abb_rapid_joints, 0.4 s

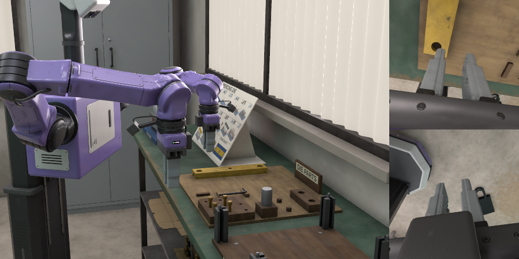R joints 165 51 20 110 -26 -94 27, 450 -330 988, 0 -1 -100, 50 -87 0, 22. L joints 103 64 84 122 61 113 49, 423 231 909, -1 1 -100, 48 -88 -1, 26. Torso joints 654. Base. Camera 767 -1416 1404, -23 94 -25, 97 23 0
T_ROB_R: MoveAbsJ [164.8,50.7,19.8,109.7,-25.8,-94.1,26.8], vmax, fine, tool0;
T_ROB_R: g_MoveTo 21.8;
T_ROB_L: MoveAbsJ [103.3,64.3,84.0,121.8,60.7,113.4,49.0], vmax, fine, tool0;
T_ROB_L: g_MoveTo 26.0;
Set_torso [653.7];
Set_base [0.0,0.0,0.0];

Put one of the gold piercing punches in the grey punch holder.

T_ROB_R: MoveAbsJ [164.8,50.8,19.8,109.7,-25.8,-94.1,26.8], vmax, fine, tool0;
T_ROB_L: MoveAbsJ [99.7,37.6,84.3,105.1,63.4,107.1,42.5], vmax, fine, tool0;
